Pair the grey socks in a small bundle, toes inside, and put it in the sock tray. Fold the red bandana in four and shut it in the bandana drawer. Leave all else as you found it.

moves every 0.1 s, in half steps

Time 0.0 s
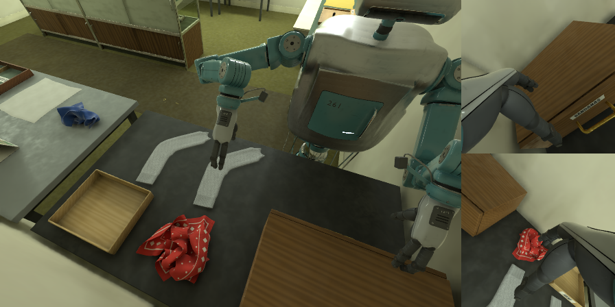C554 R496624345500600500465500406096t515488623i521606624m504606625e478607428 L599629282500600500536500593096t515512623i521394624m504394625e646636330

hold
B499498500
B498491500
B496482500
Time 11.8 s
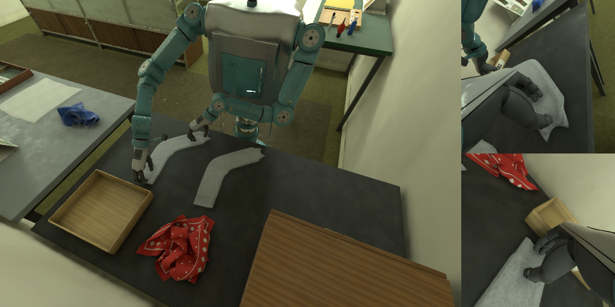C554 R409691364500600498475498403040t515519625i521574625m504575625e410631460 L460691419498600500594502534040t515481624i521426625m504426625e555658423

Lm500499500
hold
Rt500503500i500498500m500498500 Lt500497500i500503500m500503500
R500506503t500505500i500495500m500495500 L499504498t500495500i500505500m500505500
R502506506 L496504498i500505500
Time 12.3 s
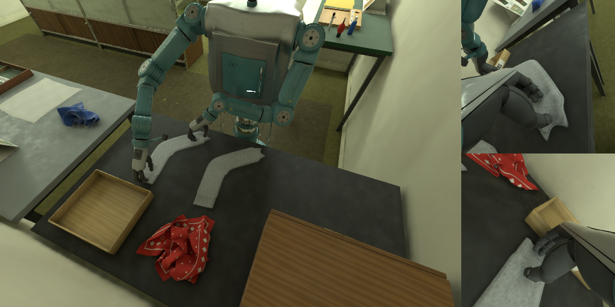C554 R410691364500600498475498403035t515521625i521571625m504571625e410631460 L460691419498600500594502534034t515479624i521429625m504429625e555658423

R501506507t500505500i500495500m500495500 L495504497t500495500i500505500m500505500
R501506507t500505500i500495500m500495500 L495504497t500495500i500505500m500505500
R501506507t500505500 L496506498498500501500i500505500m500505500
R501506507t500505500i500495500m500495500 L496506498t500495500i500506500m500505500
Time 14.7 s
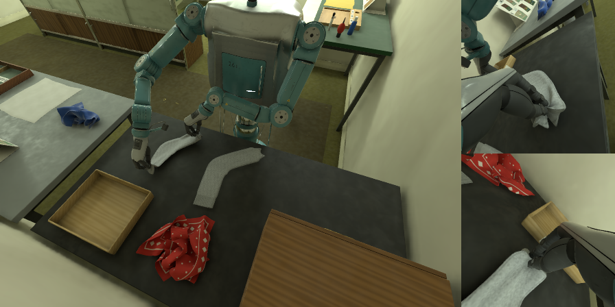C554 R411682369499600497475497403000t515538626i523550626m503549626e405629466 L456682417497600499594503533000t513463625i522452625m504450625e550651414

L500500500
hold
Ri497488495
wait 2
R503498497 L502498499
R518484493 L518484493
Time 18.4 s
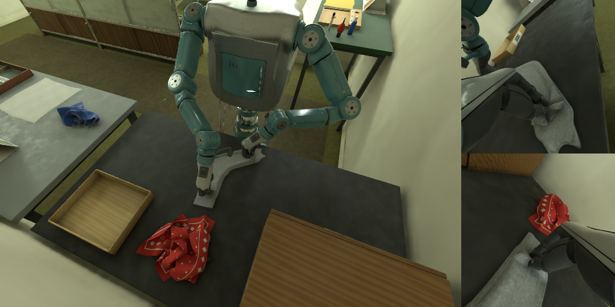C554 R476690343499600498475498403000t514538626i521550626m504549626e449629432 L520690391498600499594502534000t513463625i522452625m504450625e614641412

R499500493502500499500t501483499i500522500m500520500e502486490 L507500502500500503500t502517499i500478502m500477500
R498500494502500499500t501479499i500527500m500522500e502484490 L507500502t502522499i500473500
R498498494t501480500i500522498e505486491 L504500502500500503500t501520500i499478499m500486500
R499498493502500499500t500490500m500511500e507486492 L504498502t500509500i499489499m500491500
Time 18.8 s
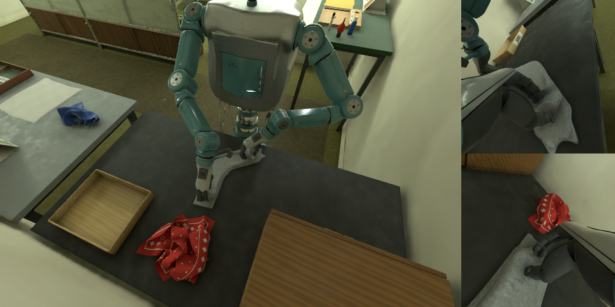C554 R475690342500600500475500403039t515519625i521574626m504572625e450626431 L521690391497600499594504534039t515481624i522426626m504428625e616640413

R498500494504500499500t500497500i500503500e508488491 L507500502500500503500
R498500494e508488491 L507500502
R501500494e509488492 L507500502498500501500
R501498494502500499500e511488494 L504498502497500503500
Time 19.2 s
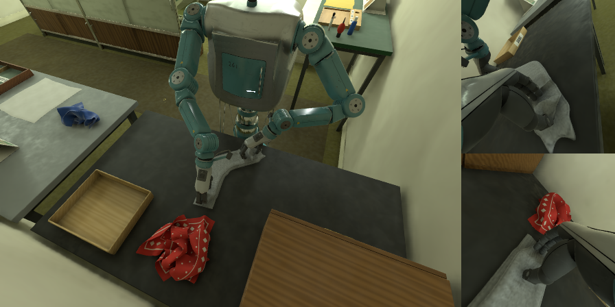C554 R475690341500600502475502403047t515516625i521577626m504578625e452623429 L522690392495600498594505534046t515484624i521423625m504422626e618639414

R498498494e511490491 L504498502
R498498494503500500500e512490493 L507500502500500503500
R499500493 L507500502
R498500494502500499500 L505500503500500503500
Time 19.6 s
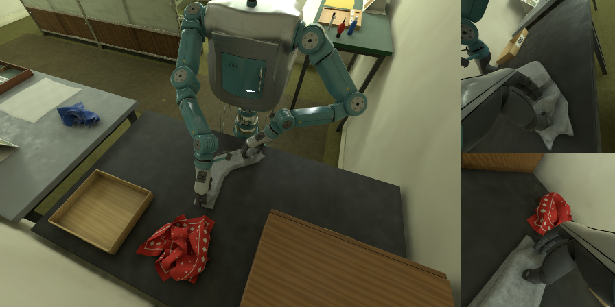C554 R475690340501600503475504403047t515516625i521577626m504578625e455621428 L523690392493600498594507534046t515484624i521423625m504422626e620638415

R498500494502500499500 L505498503
R498500494503500500500 L504500502500500503500
R501508494503500500500 L504508502
R500514497 L504516502
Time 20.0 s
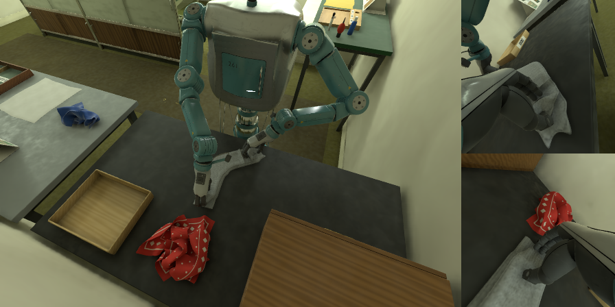C554 R474690338501600505475505403047t515516625i521577626m504578625e460620427 L524690392491600497594509534046t515484624i521423625m504422626e622637416

R500512500 L503512500
Rt500505500i500497500m500497500 L500508500t500496500i500503500m500503500
R500508503t500507500i500495500m500495500 L497508497t501494500i500505500m500505500
R501508507i500495500m500495500 L497508497498500501500i500505500m500505500
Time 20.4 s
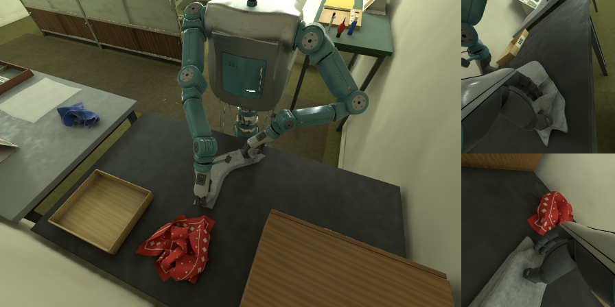C554 R475691338501600505475505403041t515519625i521574626m504575625e461620427 L524691393492600497594509534041t515482624i521425625m504425626e621638416

R499508508504500499500t500505500i500495500m500495500 L495508497i500505500m500506500
R499508508t500505500i500495500m500495500 L495508497500500503500t500496500i500505500m500506500
R501508507t500505500i500495500m500495500 L495508497500500503500i500505500m500506500
R500508510t500505500i500495500m500495500 L495508497498500504500t500497500i500505500m500506500
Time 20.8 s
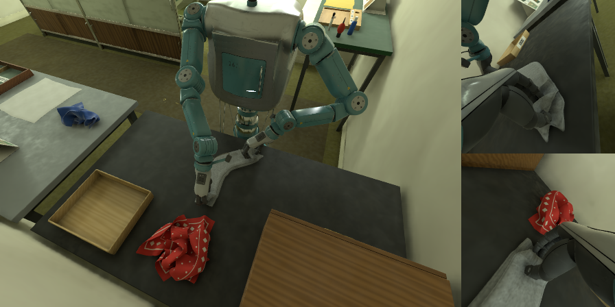C554 R475691339502600505475506403029t515525625i521568625m504569625e459620427 L523691392490599497594510533030t515477624i521431625m504432626e621638416

R500508510t500505500i500495500m500495500 L495508497t500497500i500505500m500506500
R499508508504500499500t500505500i500495500m500495500 L495508497t500497500i500505500m500506500
R501508507t500505500i500495500m500495500 L495508497500498503500t500497501i500506500m500506500
R501508507t500506500i500496500m500495500 L493508498t500497501i500506500m500506500
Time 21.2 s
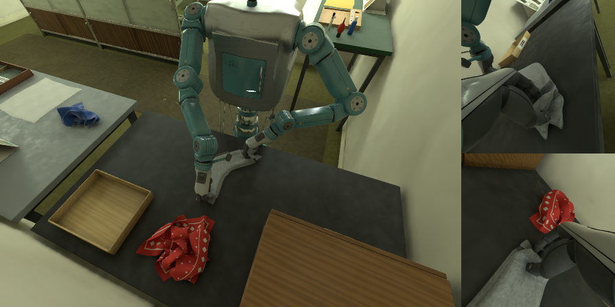C554 R475691340502600507476507403017t516530625i521562625m504563625e457621427 L522691391489599496593512534020t515474624i521438626m504439626e620639416

R500508510503500500500t500506499i500496500m500495500 L494508499500500503500t500496501i500506500m500506500
R499508508t500506499i500496500m500495500 L496508498t501495500i500506500m500506500
R499508508t500506500i500495500m500495500 L496510498500500503500t501494500i500506500m500507500
R499508508503500500500i500495500m500494500 L495510497t501494499i500507499m500507499
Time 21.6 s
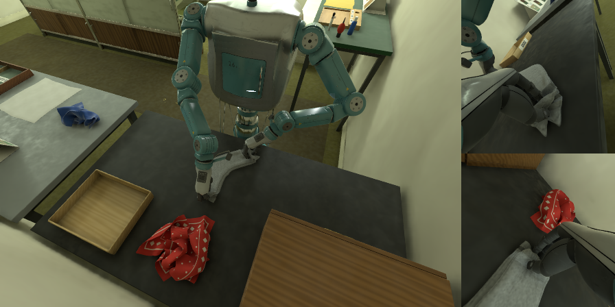C554 R475691342502600507476507403009t515534625i521558626m504557626e455621428 L521691391487599495593514534008t515468625i521445626m504446626e620639416

R500508510504500499500t500507500i500494500m500494500 L495508497t500495500i500507499m500507499
Rt500503499i500493500m500493499 L495508497498500501500t500495500i500507499m500506499
R499510508i500498499m500492498 L496508498500500503500t500499500i500505499m501502500
R500510510t500509498i500495498m501497498 L496510498t501491498i499506498m501504499
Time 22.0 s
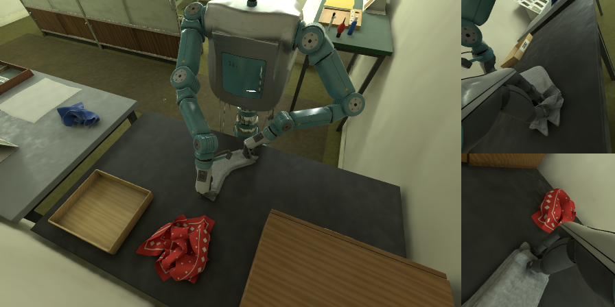C554 R476691343503600508476509403006t515532626i521554627m503553627e454622428 L519691391486599495593515533003t514468625i522449626m504451626e619640416

Rt500515497i500494498m501497498 Lt502485496i499509497m501506497
R500510503503500500500t501520494i499490496m501495497 L499510498500500500500t502482495i498511496m500507497
R500510503t501521493i499488496
R500506503t501521493 L499508498
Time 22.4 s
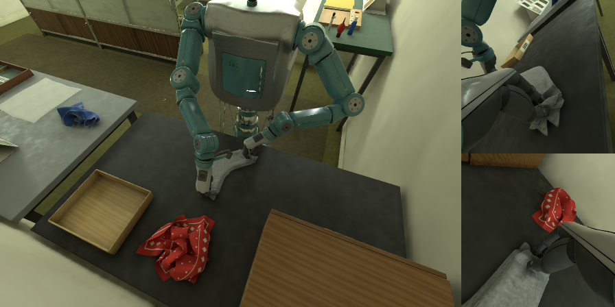C554 R476691343502600509476509403004t515535626i521554626m504554626e454622428 L519691391485599495593516533001t514467625i521450625m503452626e619640416

R500492503 L500492500
R500476503 L502476499
R498464501 L499464498t502481494
R498462501 L498464501
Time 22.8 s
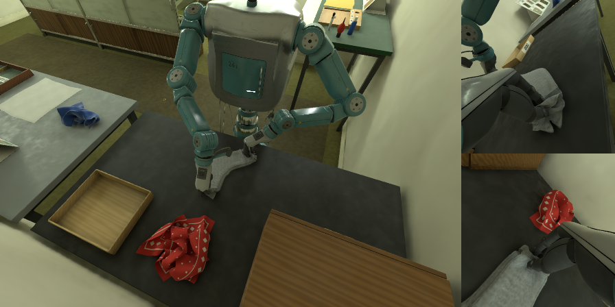C554 R476687344502600509476510403004t515535626i522554626m504554626e450621428 L519686390485599495593516534001t514467625i520451625m503452626e619639415

R500478500 L500478500
R500494500
R500500500
L500500500
hold
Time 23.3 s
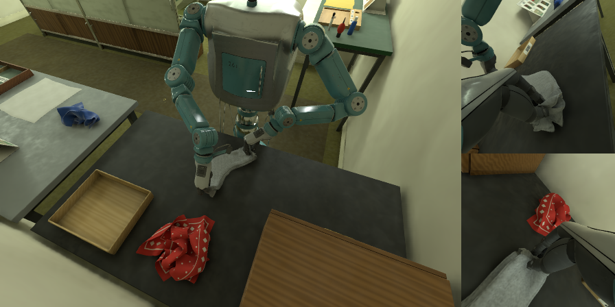C554 R476684344502600509476510403004t515535626i522554626m504554626e449620428 L519684390485599495593516534001t514467625i520451625m503452626e620638414

hold
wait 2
R501494504504500492500e489486496 L479490486
R501488507507502487500 L456478471500498500500
R497486505507502489500 L435476458500488500500
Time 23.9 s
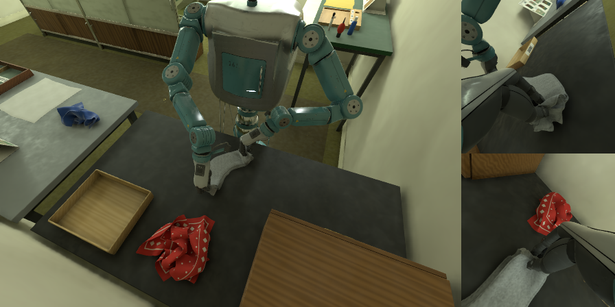C554 R476682345508599512476514404004t515535626i522554626m504554626e447618428 L513681386485599495592516535001t514467625i520451625m503452626e615640412

R499492506505500493500 L425478452502476499500
R500496503502500496500 L424486451500468497500
L428494453499466498500
L438506458498476501500e422522489
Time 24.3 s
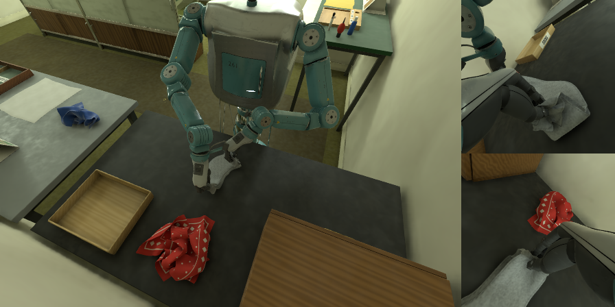C554 R476681345511598514476516404004t515535626i522554626m504554626e446617428 L497678376488599492583514554001t514467625i520451625m503452626e595648408

L447516463498486501500e440512489
L452526466497490503500
L453530471497492503500
L459530474497494503500
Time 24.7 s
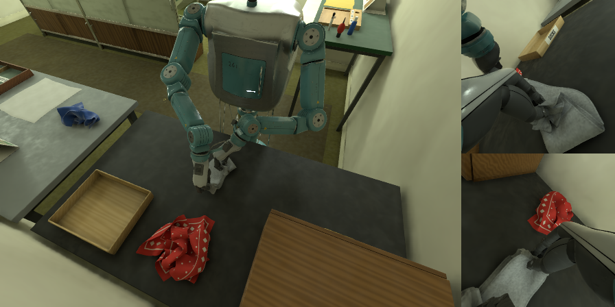C554 R476681345511599514476516404004t515535626i522554626m504554626e446618428 L486684369487599490579516560001t513467625i520451625m503452626e583651407

L467524478497496503500t503482494
L480514485t503488496i500503498m501499498
Lt502498499i501490502m501490499
Lt502506499i501483501m500484500
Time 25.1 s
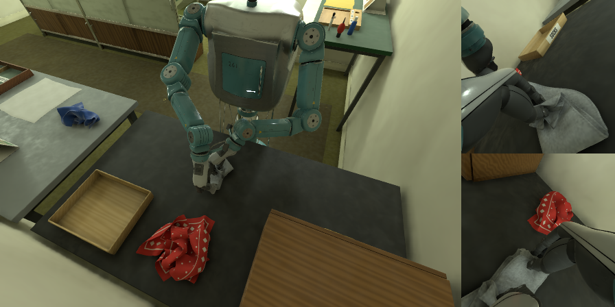C554 R476681345511599514476516404004t515535626i522554626m504554626e446618428 L483686367487598489578517561005t514467625i521448626m504446625e578652407

L500500500500498500500t501507500i500482501m501487500
L500500500t501508500i500486499m501489500
Lt500503500i500494499
Li500499499m500497500
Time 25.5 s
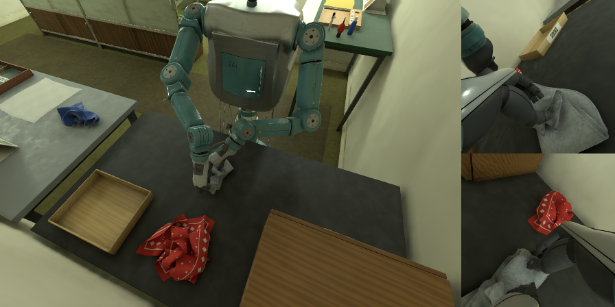C554 R476681345511598514476516404004t515535626i522554626m504554626e446618428 L483686367487599489577517561026t515474624i521432626m505433625e577652407

hold
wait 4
L499500498
hold
hold
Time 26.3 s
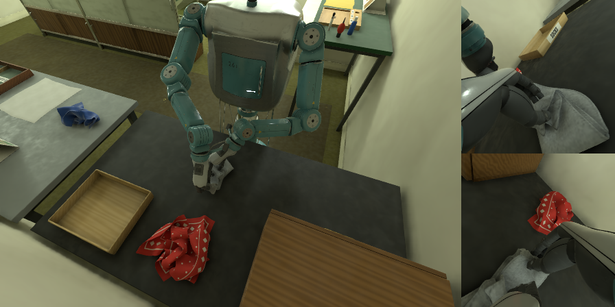C554 R476681345511598514476516404004t515535626i522554626m504554626e446618428 L483686367487599489577517561026t515474624i521433625m504433625e577652407

L500496500
L504486505500500503500
L512474511498500504500
L527464524497500503500
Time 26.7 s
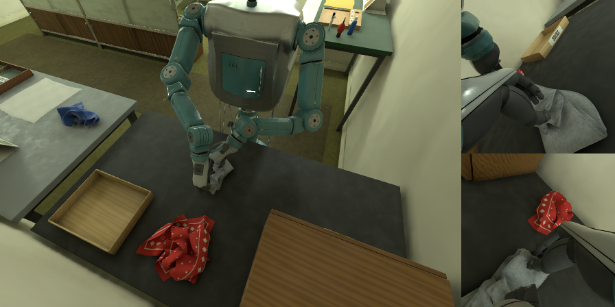C554 R476681345511598514476516404004t515535626i522554626m504554626e446618428 L484682368485598488577519561026t515474624i521433625m504433625e579652407

L545458536497500503500
R501498502e497492497 L565466545
R503496503 L581476550
R504490512495504504500 L591480540
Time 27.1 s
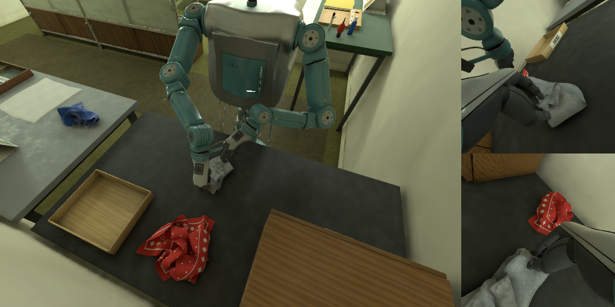C554 R476681346510599513476515404004t515535626i522554626m504554626e445617428 L499676378484598487577521561026t515474624i521433625m504433625e593652411

R509484524489508509500 L597482525
R512476534483512511500 L600484506e608450513
R515470541480514514500 L602486492e608434510
R518472547477516516500 L597486480502498499500
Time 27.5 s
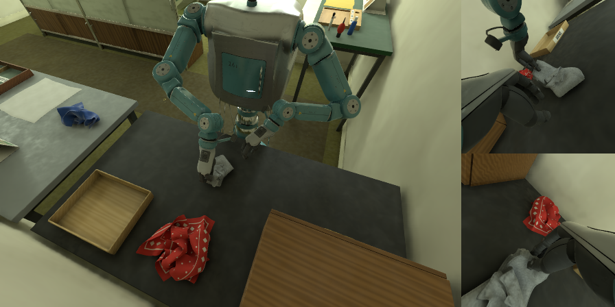C554 R479675353502600499466500406004t515535626i522554626m504554627e437617430 L521672378484598487576521561026t515474624i521433625m504433625e615642415

R520480551477518516500 L588488475503492497500
R521490555476520514500m500492496 L577492468505486496500
R522498556473520514500 L566494464505482493500
R522506556474520513500e517524505 L555496463505480493500
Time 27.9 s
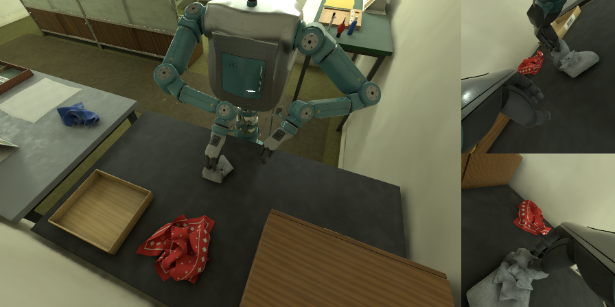C554 R483673364489597481454478414004t514535626i522554626m503555627e436621432 L537670371488599488570516569026t515474624i521433625m504433625e629629416

R521512555476518512500e525526503 L545498469505482496500
R519522546479514512500e529530505 L528498480503490497500
R515530541482512512500e533534506 L515498490
R516538539483512511500e536534510
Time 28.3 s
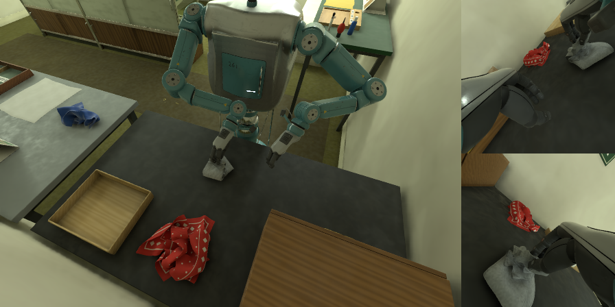C554 R486678374478592467448461424004t514536626i522554626m503555627e442627433 L542670367490599490566514574026t515474624i521433625m504433625e631625416

R515538537483510511500
R514528530489506509500t502512496i499495497m501497497
R512514521495504504500t502499498i499509500m501507498e517526512
R511506517t502489499i499515500m501511498e508522514
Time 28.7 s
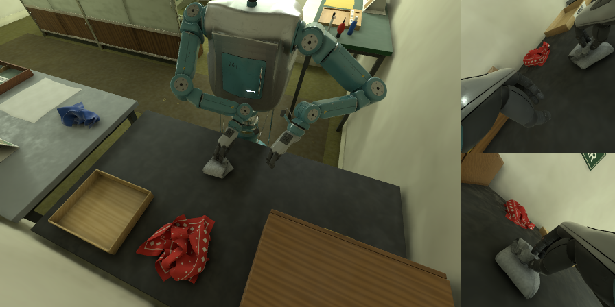C554 R489683379472588462447453430009t514535625i521560626m504559625e448633436 L542670367490599490566514574026t515474624i521433625m504433625e631625416

R510502515t501487499i500514499m501513499e507518512
R511500514t500488500e506514511
R511500514t500495500i500503499m500504500e506516511
R511500514t500499500i500499500e506516511
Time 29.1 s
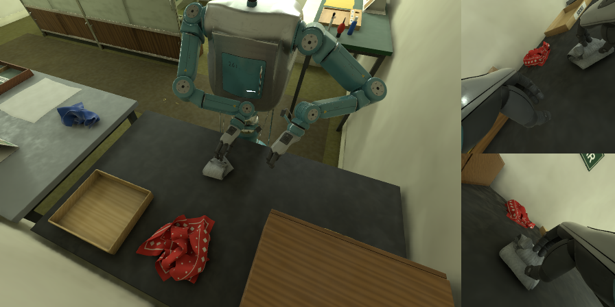C554 R491683382472588462447453429032t515523624i521570625m504570625e449637438 L542670367490599490566514574026t515474624i521433625m504433625e631625416

R513500516t500501500i500499500e507514512
R511498514e507514512
R510500515e507514512
R510500515e506516511
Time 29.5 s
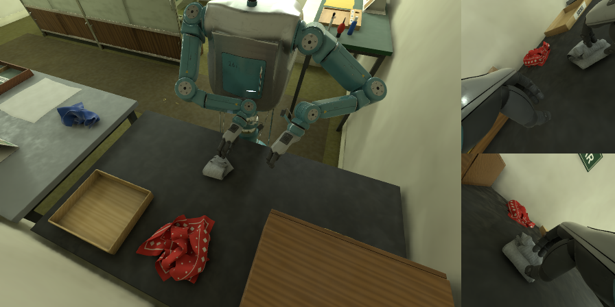C554 R494683386472588462447453429031t515524624i521569625m504570625e451640441 L542670367490599490566514574026t515474624i521433625m504433625e631625416

R513496516e509516511
R518488522e512520518
R519480523500498500500e515534534
R505470506509496495500e496522524
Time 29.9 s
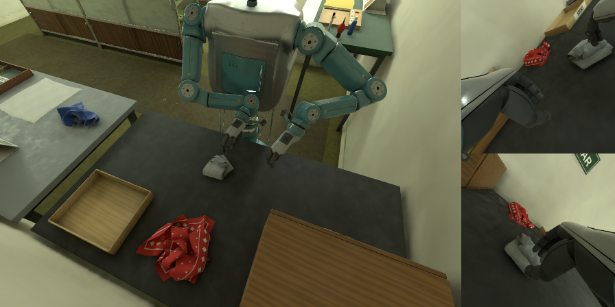C554 R498680390473589463447454428031t515524624i521569625m504570625e453645445 L542670367490599490566514574026t515474624i521433625m504433625e631625416

R483460483520494489500
R470452463527492483500
R465450454528492480500
R470458460523492484500e463464476
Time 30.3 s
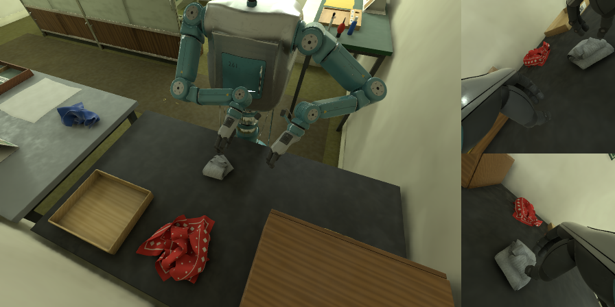C554 R492670383487597479447475419031t515524624i521569625m504570625e447642444 L542670367490599490566514574026t515474624i521433625m504433625e631625416

R478468469517494489500e471468480
R489482483509496492500e484482490
R496494495
hold
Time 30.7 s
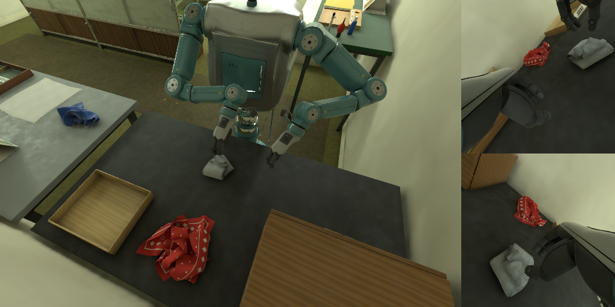C554 R490667380491599485448483416031t515524624i521569625m504570625e442638441 L542670367490599490566514574026t515474624i521433625m504433625e631625416

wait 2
Rt500493502i500510501m500504501
Rt498474501i500530498m500520500
Rt499458494i500547489m500540495
Rt500451482i500543485m500546488
